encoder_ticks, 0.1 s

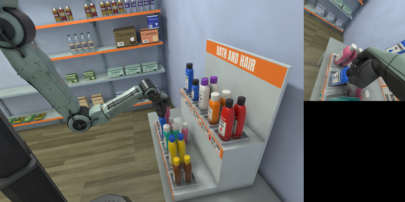R joints 31 7 102 25 -81 -54, 560 -185 192, 5 -13 -99, 93 38 0, 28, tips 19 32 148, 31 80 150, 8 78 149, -13 48 74. Torso joints 840. Base. Camera -33 -722 748, 60 62 -50, 66 -74 -12
2405,2130,3208,2334,1130,1433,28,19,32,148,31,80,150,8,78,149,-13,48,74,840,0,0,2048

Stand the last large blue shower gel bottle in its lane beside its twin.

2404,2132,3219,2333,1117,1440,13,23,68,135,28,60,144,7,63,143,-13,49,71,840,0,0,2048
